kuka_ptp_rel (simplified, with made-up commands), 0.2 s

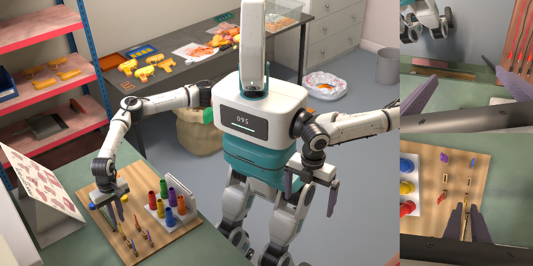R joints 96 33 -103 63 -81 84 -45, 591 -265 118, 0 0 -100, 96 -27 0, 18. L joints 9 119 14 128 -53 89 -141, 289 333 285, 0 0 -100, 0 100 0, 128. Torso joints 316. Base. Camera 1161 690 1259, -60 -53 -60, -61 79 -9

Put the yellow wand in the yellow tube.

R: PTP_REL {A1 -0.69, A2 0.09, A3 -0.17, A4 0.26, A5 -0.27, A6 -0.75, A7 0.66}
L: PTP_REL {A1 0.09, A2 -0.03, A3 -0.03, A4 0.04, A5 0.00, A6 0.03, A7 0.02}
